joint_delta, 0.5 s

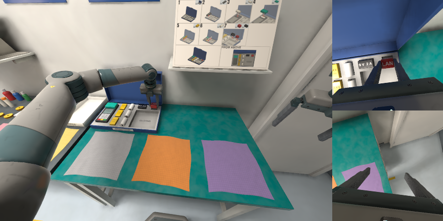R joints 106 78 -85 121 -86 102 -113, 479 -472 209, 15 -7 -99, -42 -91 0, 128. L joints 93 27 -97 78 84 -78 53, 760 160 69, 21 0 -98, 0 -100 0, 43. Torso joints 595. Base. Head 6 40. Camera 140 7 549, 76 8 -65, 11 -99 0

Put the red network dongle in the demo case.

R500500500499501501500500 L496496495490498509496490 B500500500 E500499
